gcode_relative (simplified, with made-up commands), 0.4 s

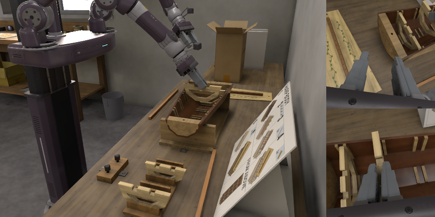R 601 89 163, 65 5 -76, 8 -100 0, 10. L 461 356 267, 65 -31 -69, -43 -90 0, 40. Base. Camera 920 -926 516, -40 82 -40, 90 43 -2

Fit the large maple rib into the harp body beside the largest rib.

T1 G91 G1 X-0.4 Y1.3 Z-15.3 A0.0 B0.0 C0.0 S0.3
T2 G91 G1 X0.1 Y-0.4 Z0.1
